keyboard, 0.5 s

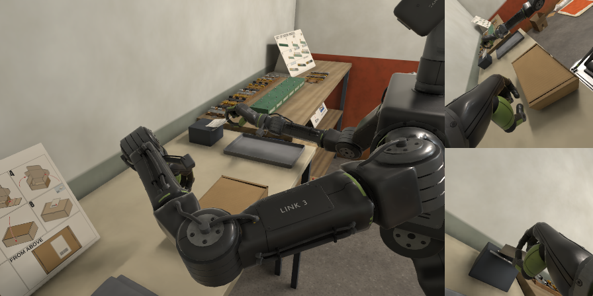R 7 525 1324, -76 50 41, -44 -87 24, 0, tips 18 37 106, 20 50 107, 7 45 63, -10 42 57, -22 42 51. L -112 499 712, 1 100 -1, -44 0 -90, 5, tips 17 -33 106, 18 -61 108, 6 -44 74, -10 -40 66, -21 -39 60. Base. Camera 638, -1 44 90, 100 2 0

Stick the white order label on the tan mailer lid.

R> d25 r56 s14 thumb 0 2 -1 index 1 -2 0
